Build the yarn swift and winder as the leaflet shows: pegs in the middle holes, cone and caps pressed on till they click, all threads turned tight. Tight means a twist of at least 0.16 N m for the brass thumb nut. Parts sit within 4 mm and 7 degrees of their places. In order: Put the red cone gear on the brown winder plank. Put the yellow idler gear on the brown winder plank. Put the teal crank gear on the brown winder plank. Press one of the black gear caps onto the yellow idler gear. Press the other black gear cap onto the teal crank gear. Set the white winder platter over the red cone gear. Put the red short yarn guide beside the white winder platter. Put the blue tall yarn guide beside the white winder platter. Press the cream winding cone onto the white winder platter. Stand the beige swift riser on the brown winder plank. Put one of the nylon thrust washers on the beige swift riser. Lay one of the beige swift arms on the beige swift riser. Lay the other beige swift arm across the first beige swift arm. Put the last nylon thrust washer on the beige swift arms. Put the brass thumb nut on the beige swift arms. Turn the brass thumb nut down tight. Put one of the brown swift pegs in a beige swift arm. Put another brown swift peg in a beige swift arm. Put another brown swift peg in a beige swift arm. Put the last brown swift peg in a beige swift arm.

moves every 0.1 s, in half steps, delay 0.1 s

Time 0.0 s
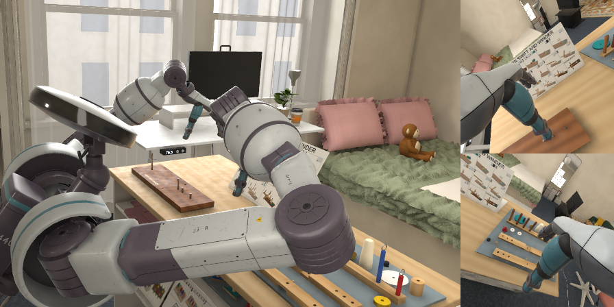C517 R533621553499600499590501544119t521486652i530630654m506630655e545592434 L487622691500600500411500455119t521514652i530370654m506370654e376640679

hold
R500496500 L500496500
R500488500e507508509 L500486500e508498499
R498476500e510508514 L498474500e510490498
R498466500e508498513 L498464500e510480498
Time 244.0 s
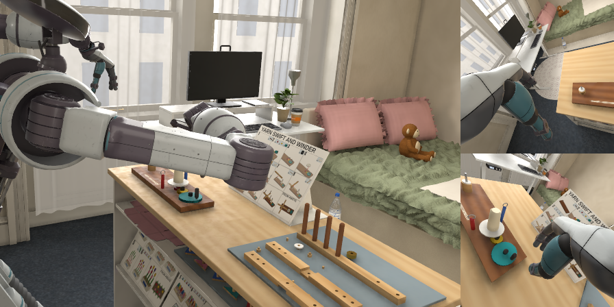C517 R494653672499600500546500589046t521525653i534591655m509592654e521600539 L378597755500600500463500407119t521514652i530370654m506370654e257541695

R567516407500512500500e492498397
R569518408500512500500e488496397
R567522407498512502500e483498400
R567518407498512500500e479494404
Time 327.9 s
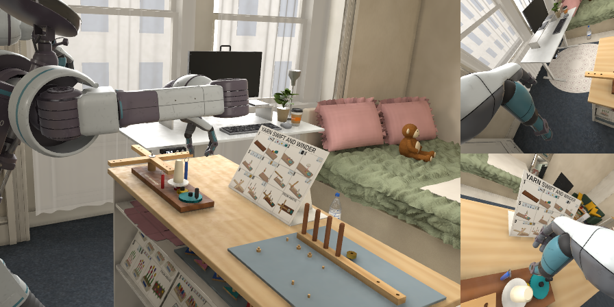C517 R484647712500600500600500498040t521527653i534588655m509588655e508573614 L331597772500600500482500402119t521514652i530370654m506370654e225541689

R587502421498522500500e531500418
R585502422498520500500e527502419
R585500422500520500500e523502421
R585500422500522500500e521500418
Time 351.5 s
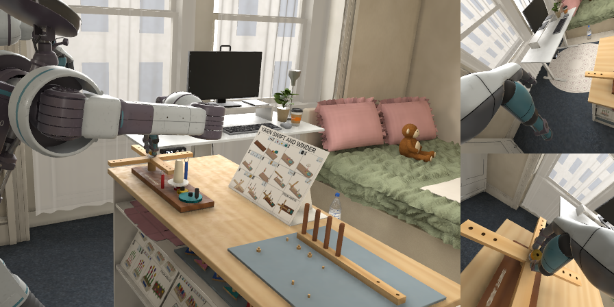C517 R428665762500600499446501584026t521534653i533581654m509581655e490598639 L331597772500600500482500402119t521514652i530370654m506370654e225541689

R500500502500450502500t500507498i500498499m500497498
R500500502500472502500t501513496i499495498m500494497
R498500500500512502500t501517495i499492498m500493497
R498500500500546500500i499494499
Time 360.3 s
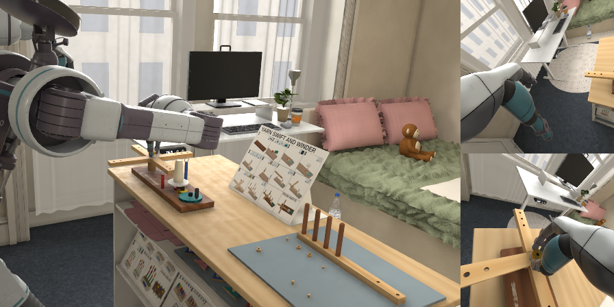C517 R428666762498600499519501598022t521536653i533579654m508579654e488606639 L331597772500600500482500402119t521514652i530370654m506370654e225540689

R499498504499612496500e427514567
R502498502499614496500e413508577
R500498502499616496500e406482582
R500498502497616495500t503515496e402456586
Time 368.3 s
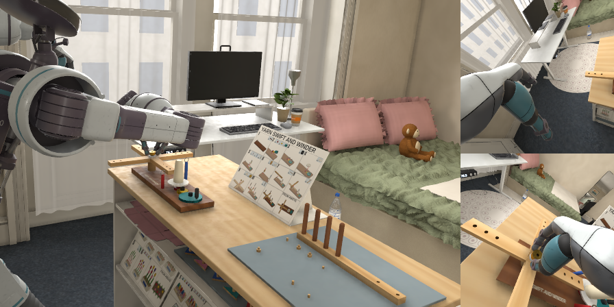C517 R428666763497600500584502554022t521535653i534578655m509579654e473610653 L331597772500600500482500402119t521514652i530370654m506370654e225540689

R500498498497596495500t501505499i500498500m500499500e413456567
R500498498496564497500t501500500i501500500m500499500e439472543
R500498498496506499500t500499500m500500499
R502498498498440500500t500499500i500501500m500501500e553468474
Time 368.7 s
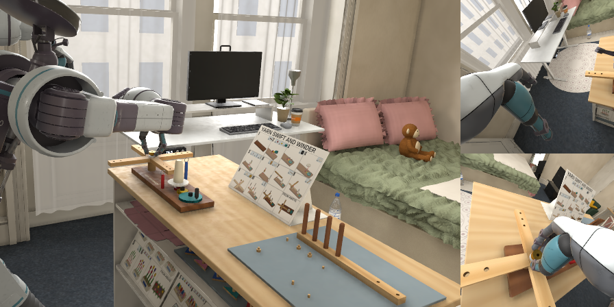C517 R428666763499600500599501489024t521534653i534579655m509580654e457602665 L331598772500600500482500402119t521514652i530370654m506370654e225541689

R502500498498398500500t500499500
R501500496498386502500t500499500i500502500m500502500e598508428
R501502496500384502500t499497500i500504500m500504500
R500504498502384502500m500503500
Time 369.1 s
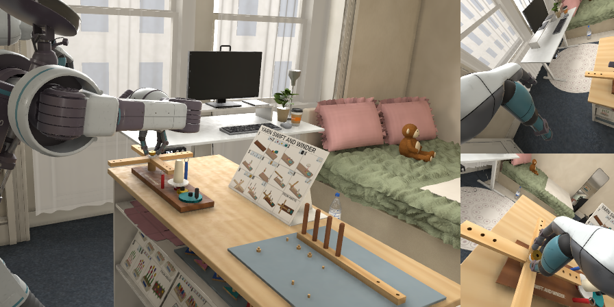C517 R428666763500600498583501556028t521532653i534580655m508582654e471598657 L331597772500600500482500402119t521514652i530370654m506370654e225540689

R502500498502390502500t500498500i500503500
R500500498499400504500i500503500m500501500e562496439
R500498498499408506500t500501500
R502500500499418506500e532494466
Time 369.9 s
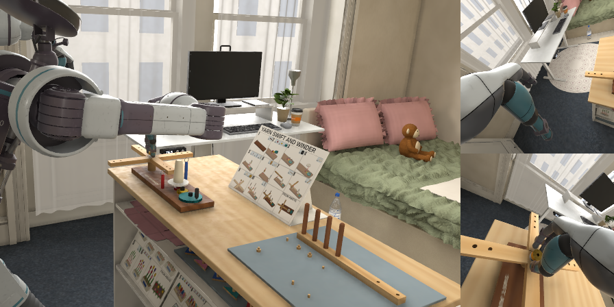C517 R428666762501600499468501595033t521532653i534585655m509585654e491598639 L331597772500600500482500402119t521514652i530370654m506370654e225541689

R500498502499436504500t500505500i500494500m500496500
R498504500499438504500t500502500i500499500m499500500e479534517
R500502502499448504500t501508498i499497499m500498499
R498502502498462502500t501514496i499494498m500495498
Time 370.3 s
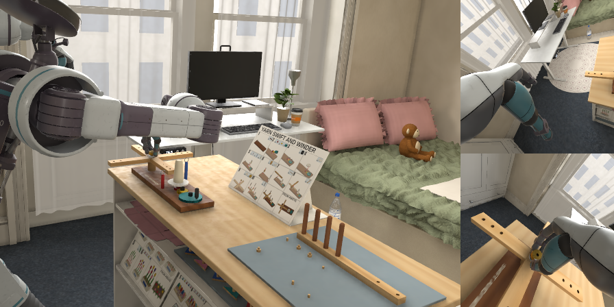C517 R428666762500600500430500572026t522535654i534580655m509581654e488601641 L331597772500600500482500402119t521514652i530370654m506370654e225540689

R498500502498478502500
Rt500514496i499493498m500494498
hold
hold
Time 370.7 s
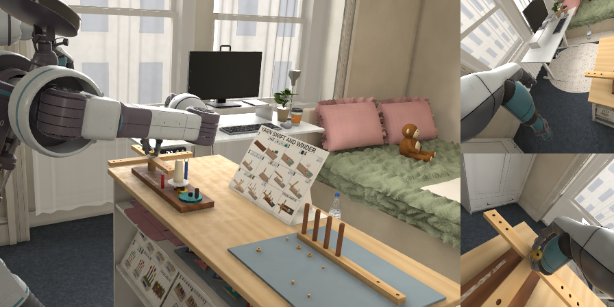C517 R428666762500600499421500562023t522536653i533580655m509580654e485604643 L331597772500600500482500402119t521514652i530370654m506370654e225541689

R498500502500526500500
R498500502500554500500
R498500500500566500500
R500500500502566500500e519488481
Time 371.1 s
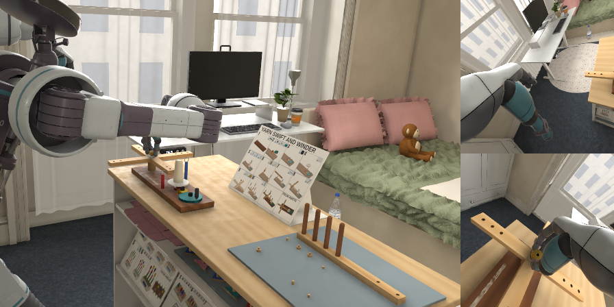C517 R428666762500600499439501579023t521536653i533579654m509579654e488601641 L331597772500600500482500402119t521514652i530370654m506370654e225541689

R500500502502566500500e509526481
R500500502502568500500e496560487
R500500502500570500500e485572496
R500500502500576498500
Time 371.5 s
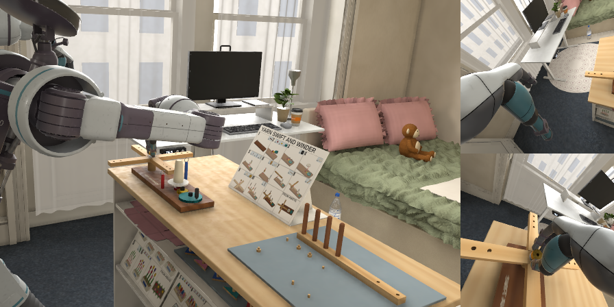C517 R428666762499600499483501598023t520536653i533579654m509579654e490604637 L331597772500600500482500402119t521514652i530370654m506370654e225540689

R500500502500582498500
R500500502500590498500
R500500502498602498500
R502500502499612496500e422514569
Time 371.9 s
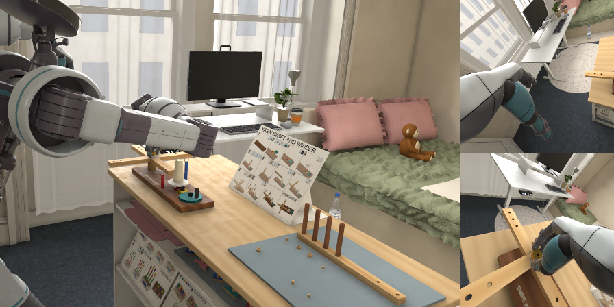C517 R428666762498600500543501590023t520536653i533579654m509579654e484613641 L331597772500600500482500402119t521514652i530370654m506370654e225540689

R500500500499616496500e415486580
R500500500497616495500e415440588
R500498500496614497500t503514497i500495499e409424589
R500498500497600495500t502507498i500497499m500497499e410444573
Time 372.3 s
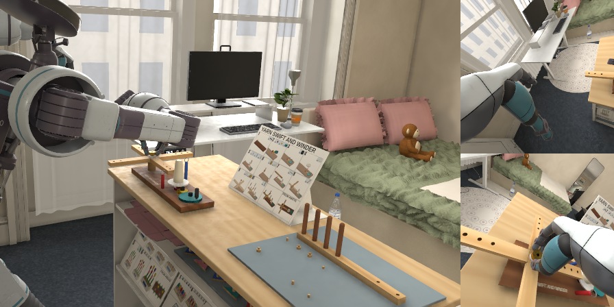C517 R428666763498600501595502530023t520536653i533578654m509579654e469610656 L331597772500600500482500402119t521514652i530370654m506370654e225540689

R500498500496572497500t500501500i499500500m500499500e429466550
R498498500496520497500t500499500i499501500m500501500e477470521
R500500500496452499500
R500500498498406500500t501499500i500501500m500501500
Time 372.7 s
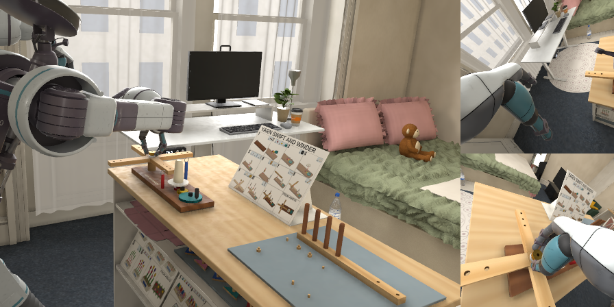C517 R428666763499600500600501496026t519534653i533580655m509581654e457601666 L331598772500600500482500402119t521514652i530370654m506370654e225540689

R503500496500388502500t501499500i500501500e602494431
R501500496500384502500t500497500i500504500m500503500
R500500498500384502500t500497500i500503500
R500500498500388502500m500501500e580490428
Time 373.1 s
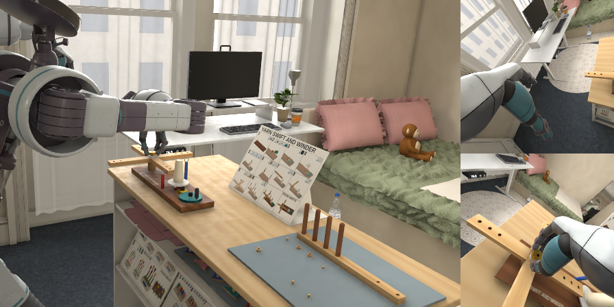C517 R428666763500600499572500569030t520532653i533582654m509583654e475598654 L331597772500600500482500402119t521514652i530370654m506370654e225541689

R502502498499398504500t500499500i500501500m500501500e564488437
R502500498501406504500t501500500i500502500e550474451
R502500498501418506500
R502498500499428506500
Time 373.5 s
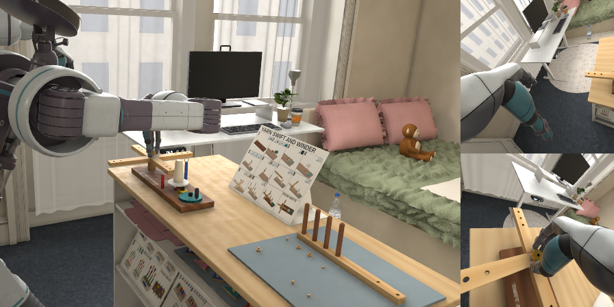C517 R428666763501600499508501600034t521530653i533584654m509585654e488594642 L331597772500600500482500402119t521514652i530370654m506370654e225540689

R500502500499434504500e512502488
R502500502499436504500t500504500i501497500m500497500
R502500502499436504500t500505500i501495500m500496500
R502500502499436504500t500505500m500496500
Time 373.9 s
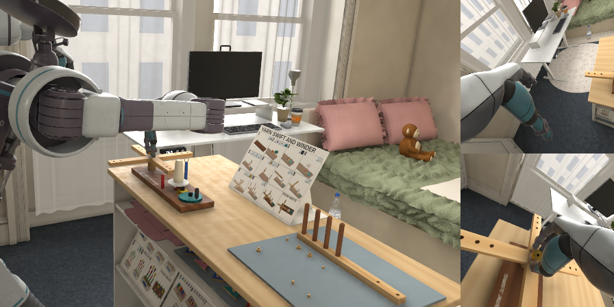C517 R428666763501600499461501592031t521532653i534584655m509583654e491593639 L331598772500600500482500402119t521514652i530370654m506370654e225541689

R500502500499438504500t500501500i500499500m500499500
R500500500499446504500t500505499i499499500m500499500
R500500502500456502500t501511497i499496499m500497499e477522521
R498502502498490502500t501517495i499493498m499494497e492486511
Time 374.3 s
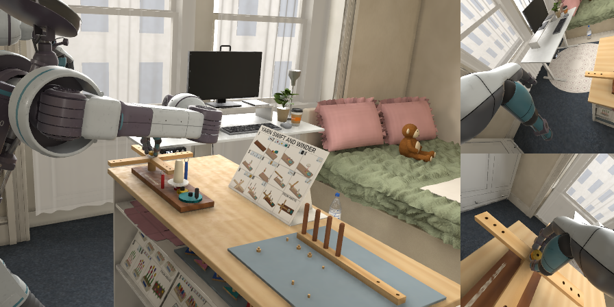C517 R428666762499600500427499568026t522534653i534580655m509581654e488601641 L331597772500600500482500402119t521514652i530370654m506370654e225541689

R498500502498530502500m499494497
R500500502500552500500t500518495i499493498m500493498e523450485
R500498502500560500500m500494499
R498500502500562500500e514472488
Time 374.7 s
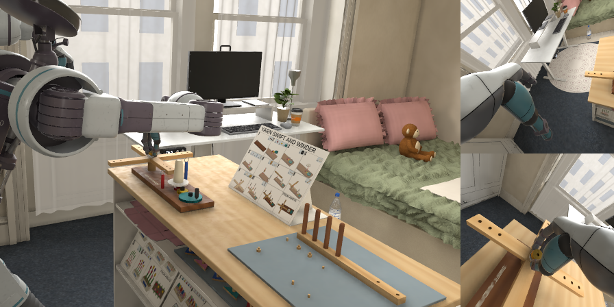C517 R428666762500600499443500582023t522536653i534579654m509579653e489596641 L331597772500600500482500402119t521514652i530370654m506370654e225541689

R498500502500562500500e508516489
R500500502500562500500e500550490
R500500502500566500500t503516496i499495499e488574496
R500500502500578498500e475580506
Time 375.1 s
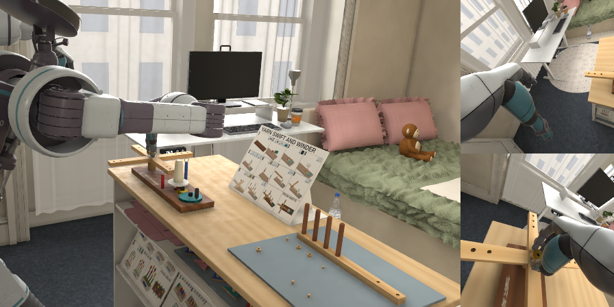C517 R428666762499600499484501599023t521536653i534578654m509579654e491596639 L331597772500600500482500402119t521514652i530370654m506370654e225541689

R500500502500590498500
R500500502500602498500t502515496m500495498
R500500502498610498500t502514496e433516564
R500498502499616496500i499495498
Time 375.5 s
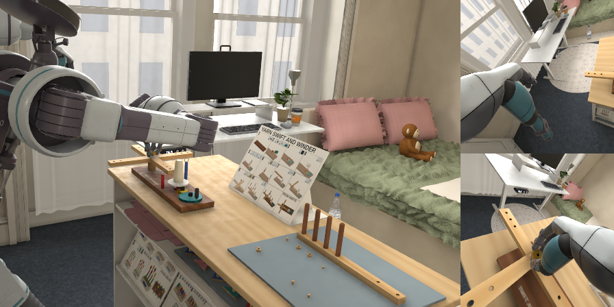C517 R428666762497600500549502587023t521536653i534579654m509579654e484609643 L331597772500600500482500402119t521514652i530370654m506370654e225540689

R498500502497616495500t502513497e406492582
R498500502496616497500i499496499e402460586
R500498500497614495500t502512497m500496498e400444584
R498498498497590495500t501505499i500499500m500498500e415460564
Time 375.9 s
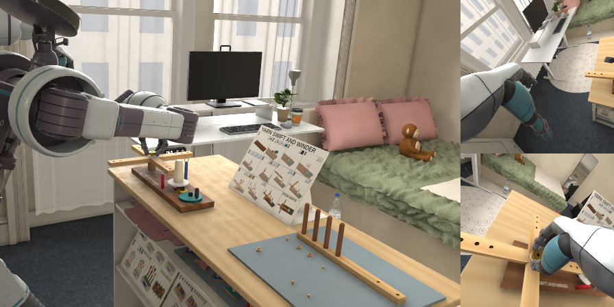C517 R428666763497600501598502522023t520535653i533578654m509579654e467607658 L331597772500600500482500402119t521514652i530370654m506370654e225540689

R498498498496556497500t501500500i500500499m500500501e443474540
R500498498496492499500t500499500i500501500m500501500
R500500498496430499500e562468469
R501500496498394500500t500499500i500501500m500500499
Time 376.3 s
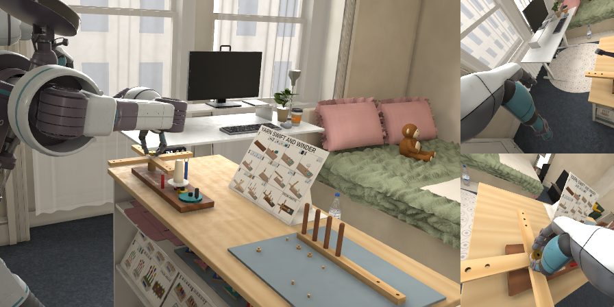C517 R428666763499600500600501495025t520535653i534580654m509582655e457601665 L331598772500600500482500402119t521514652i530370654m506370654e225540689

R501500496500386502500t500498500i500502500m500502500e601516427
R502500498500384502500t500497500i500503500
R502504498499386504500m500502500
R502498500500392502500e574492429
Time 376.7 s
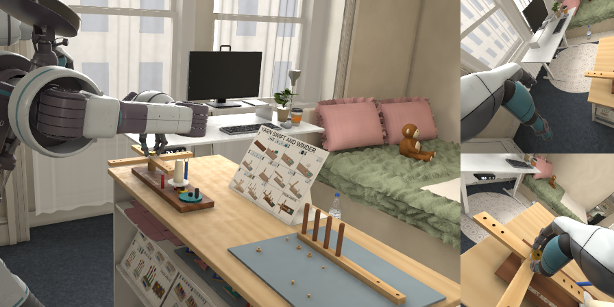C517 R428666763501600499566500575031t521532653i534582654m509583654e476600652 L331597772500600500482500402119t521514652i530370654m506370654e225541689

R500502498499402504500i500501500m500501500
R500500498501410504500t501500500i500502500e544492454
R502502498501420506500m500501500
R504500501499428504500
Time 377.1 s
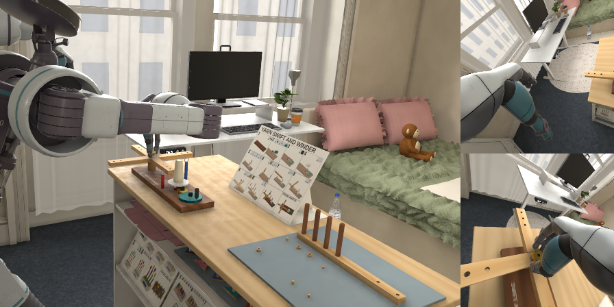C517 R427666762501600499502501600033t521531653i534584654m509584654e488598641 L331598772500600500482500402119t521514652i530370654m506370654e225540689

R502500500499432504500t500501500i500500501m500499500e508502489
R502500500499434504500t500505500i500496500m500496500e502498498
R502500502499436504500i500495500
R500500502499438504500t500504500i500494500m500496500
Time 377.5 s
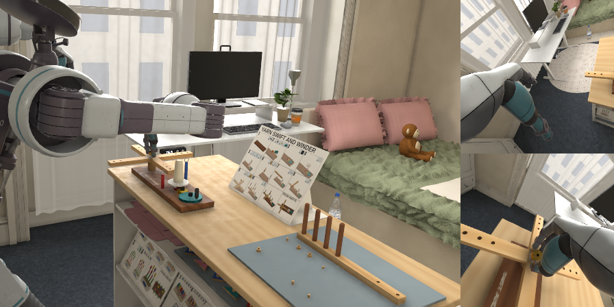C517 R428666762501600500455501589029t521533653i534583655m509582654e490597639 L331598772500600500482500402119t521514652i530370654m506370654e225540689

R500500500499440504500t500501500i500499500m500501500e477534517
R502500502499450504500t500506498i500499499m500499499
R500502502497464504500t500513496i499496498m500496498
R498502502498482502500t500517495i499493498m500493498
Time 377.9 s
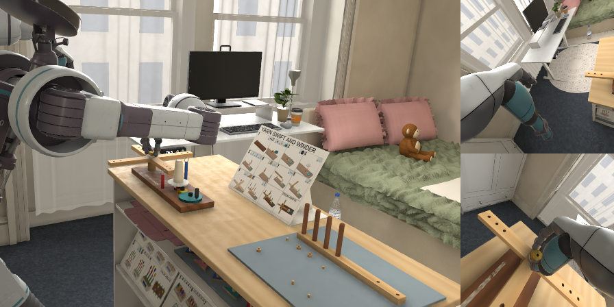C517 R428666763499600500424499565026t523534653i534580654m509581654e487602642 L331597772500600500482500402119t521514652i530370654m506370654e225540689

hold
Rt500516496
hold
R498500502498510502500
R498500502498534500500
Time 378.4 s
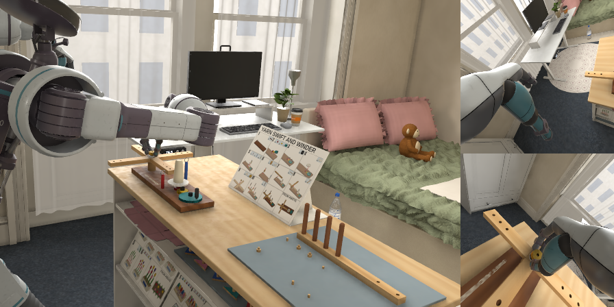C517 R428666762500600500421500562023t523535653i534579654m509579653e485604643 L331597772500600500482500402119t521514652i530370654m506370654e225540689

R498500502500556500500e527462480
R498500502502564500500e525466480
R498500502502566500500e515502482
R500500502500568500500e504542485
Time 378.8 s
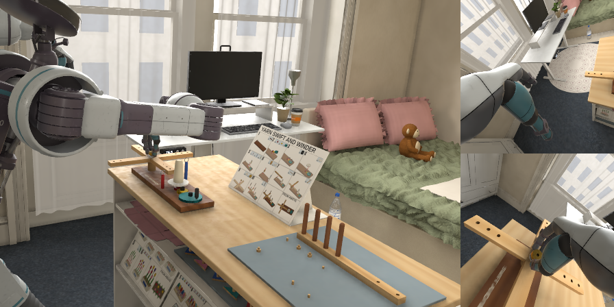C517 R428666762500600499446501584023t523535653i534578654m509579654e489598640 L331597772500600500482500402119t521514652i530370654m506370654e225540689

R499502504500568500500e494568489
R500500502500572500500e482568499
R500500502500578500500
R500500502500584498500
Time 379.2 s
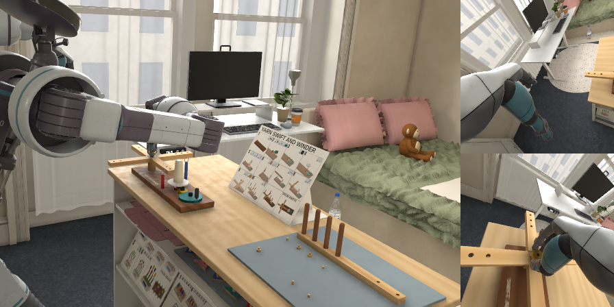C517 R428666762499600499493501600023t522535653i534578654m509580654e489609637 L331597772500600500482500402119t521514652i530370654m506370654e225541689

R500500502501594496500
R500500502498606498500m499493498e436514561
R500500502498614498500
R500500502496616497500e412476583
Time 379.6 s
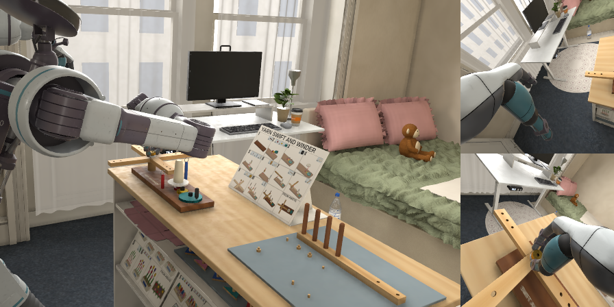C517 R428666763497600500557501582023t522536653i534578654m509580654e480614645 L331597772500600500482500402119t521514652i530370654m506370654e225540689

R500500500496616497500e413428590
R500500500495614495500t502514497m500494498e406424586
R500498500495592495500t501506499i500498500m500497499e415454568
R498498500496560497500t500500499i500501500m500500499e441470543
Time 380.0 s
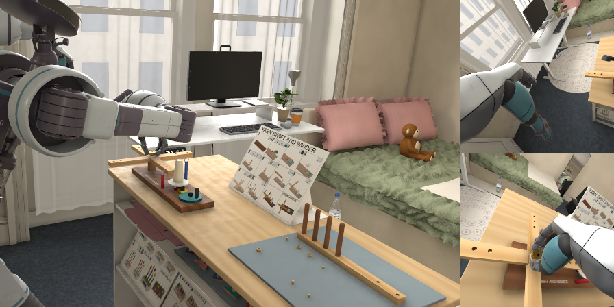C517 R428666763498600501599502514023t521536653i534578654m508580654e462605661 L331597772500600500482500402119t521514652i530370654m506370654e225540689

R500498498496500499500t500499500m500500499
R500500498496436499500i500501500m500500499
R501500496498396500500t500499500i500501500m500499500
R501500496500386502500t500498500i500502500m500502501
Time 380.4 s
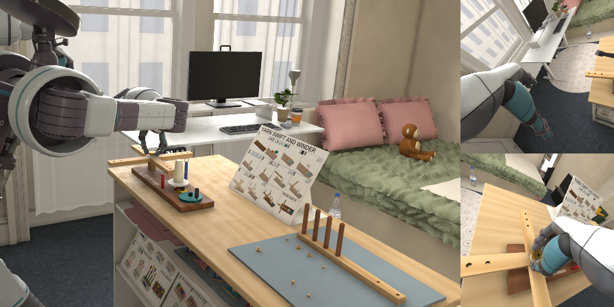C517 R428666763499600499600501510026t521534653i534580654m508582654e461600663 L331598772500600500482500402119t521514652i530370654m506370654e225541689

R503500496500384502500t500497500i500503500m500503501
R502502498499384504500i500502500
R500502498499392504500i500502500m500501500
R500500498501400504500i500502500e560486441
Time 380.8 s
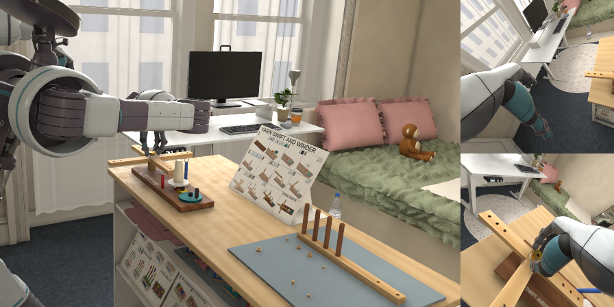C517 R428666763501600498559501580031t521531653i534582654m508584654e480597650 L331597772500600500482500402119t521514652i530370654m506370654e225541689

R500500498501408504500m501501500e545472456
R504498501501420504500
R502502500499430506500i500501500
R502500500499434506500m500499500e510504487
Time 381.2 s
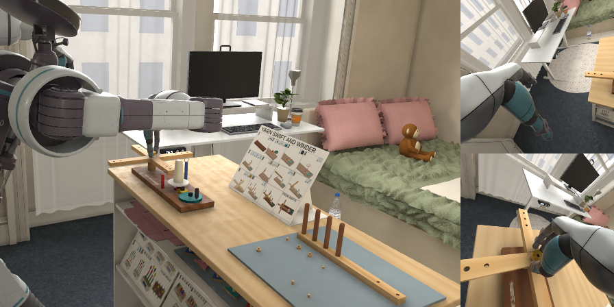C517 R427666763501600499497501600033t521531653i534584654m509585655e489593641 L331597772500600500482500402119t521514652i530370654m506370654e225541689

R502500500499436504500t500504500i500497500m500496500
R502498502499438504500m500495500
R500500502499438504500t500504500i500496500m500495500
R502500500500440502500t500499500i500496500
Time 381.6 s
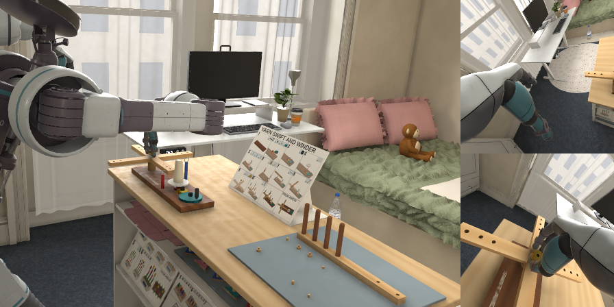C517 R427666763500600499452501588029t522532653i534582654m509582655e490595640 L331597772500600500482500402119t521514652i530370654m506370654e225540689

R502502502500448502500t499502499i500501500m500500499
R500500502500464502500t500508498i499499499m500497498e481514517
R498502502498502502500t501515497i499496499m500494498e501478504
R500498502498540502500t501518496i499494499m500493498e518454491
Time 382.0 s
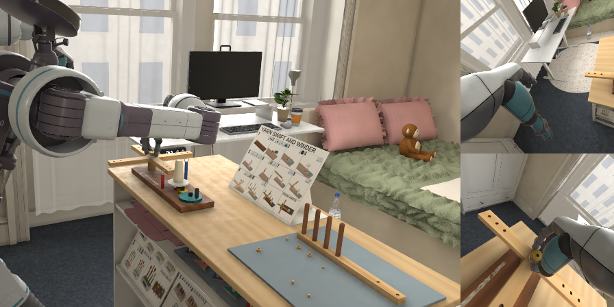C517 R428666763500600500424500565026t522533653i534581654m509579654e486602643 L331598772500600500482500402119t521514652i530370654m506370654e225540689

R498500500500558502500
R498500500500562500500t501517496i499494499m499493498
R498500502500562500500e512488490
R498500502500562500500t502516496e506530489
